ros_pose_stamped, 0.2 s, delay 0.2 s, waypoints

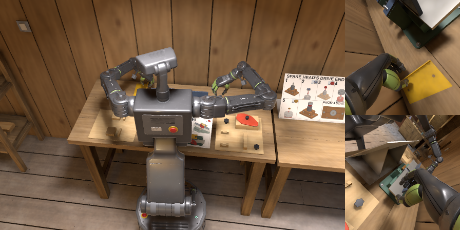R 369 -314 202, 4 15 -99, -18 97 14, 30, tips 15 24 124, 21 70 125, 4 69 125, -13 70 122, -28 72 109. L 610 190 64, 22 24 -95, 4 97 25, 26, tips 15 -26 124, 21 -67 125, 4 -68 125, -13 -68 121, -28 -70 109. Base. Camera -1079 -141 1501, 69 6 -72, 5 -100 -3
right_pose: {position: {x: 0.3691, y: -0.3141, z: 0.2025}, orientation: {x: -0.087, y: 0.993, z: 0.071, w: 0.025}}
right_gripper: {position: 0.0303}
right_thumb: {thumb_x: 0.0153, thumb_y: 0.0243, thumb_z: 0.1239}
right_index: {index_x: 0.0213, index_y: 0.0697, index_z: 0.1252}
right_middle: {middle_x: 0.0039, middle_y: 0.0695, middle_z: 0.1253}
right_ring: {ring_x: -0.0126, ring_y: 0.0700, ring_z: 0.1218}
right_little: {little_x: -0.0277, little_y: 0.0720, little_z: 0.1093}
left_pose: {position: {x: 0.6098, y: 0.1902, z: 0.0643}, orientation: {x: 0.032, y: 0.986, z: 0.125, w: 0.106}}
left_gripper: {position: 0.0260}
left_thumb: {thumb_x: 0.0151, thumb_y: -0.0262, thumb_z: 0.1241}
left_index: {index_x: 0.0211, index_y: -0.0668, index_z: 0.1250}
left_middle: {middle_x: 0.0039, middle_y: -0.0675, middle_z: 0.1252}
left_ring: {ring_x: -0.0125, ring_y: -0.0678, ring_z: 0.1214}
left_little: {little_x: -0.0275, little_y: -0.0701, little_z: 0.1094}
base: {forward: 0.0000, left: 0.0000, turn_left: 0.000}

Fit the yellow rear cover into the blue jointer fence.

right_pose: {position: {x: 0.3355, y: -0.4293, z: 0.1803}, orientation: {x: 0.232, y: 0.966, z: 0.112, w: 0.035}}
right_gripper: {position: 0.0302}
right_thumb: {thumb_x: 0.0152, thumb_y: 0.0244, thumb_z: 0.1239}
right_index: {index_x: 0.0207, index_y: 0.0700, index_z: 0.1249}
right_middle: {middle_x: 0.0039, middle_y: 0.0701, middle_z: 0.1252}
right_ring: {ring_x: -0.0126, ring_y: 0.0694, ring_z: 0.1219}
right_little: {little_x: -0.0278, little_y: 0.0725, little_z: 0.1092}
left_pose: {position: {x: 0.6105, y: 0.1897, z: 0.0627}, orientation: {x: 0.032, y: 0.985, z: 0.127, w: 0.107}}
left_thumb: {thumb_x: 0.0145, thumb_y: -0.0262, thumb_z: 0.1239}
left_index: {index_x: 0.0210, index_y: -0.0669, index_z: 0.1250}
left_middle: {middle_x: 0.0036, middle_y: -0.0671, middle_z: 0.1252}
left_ring: {ring_x: -0.0125, ring_y: -0.0677, ring_z: 0.1215}
left_little: {little_x: -0.0275, little_y: -0.0705, little_z: 0.1093}
